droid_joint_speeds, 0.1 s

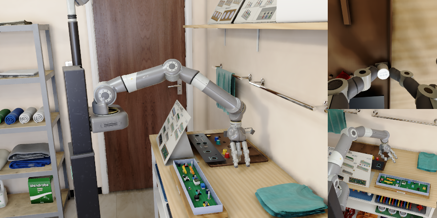R joints 9 69 -35 64 18 65 42, 677 -337 35, -1 -6 -100, -26 -96 6, 18, tips 0 -20 175, 30 104 172, 0 21 178, -30 103 173. Torso joints 823. Base. Camera -190 -1717 738, 31 92 -26, 94 -33 -4

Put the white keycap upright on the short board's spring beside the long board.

[-0.02, -0.17, -0.04, 0.11, -0.08, 0.09, -0.06, 0.98, 0.000, 0.000, 0.000, 0.000, -0.018, 0.005, 0.000, 0.000, 0.000, 0.000, 0.000, 0.000, 0.001, 0.000, 0.000, 0.00]
